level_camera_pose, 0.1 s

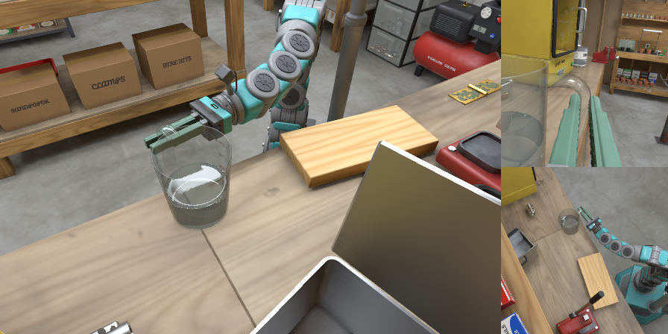R -168 375 438, -77 1 -64, -64 -1 77, 10. Camera 1362, -1 70 71, 100 1 0
R458594359423501436436499577010

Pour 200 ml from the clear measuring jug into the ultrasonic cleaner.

R458588360423500436436500577000
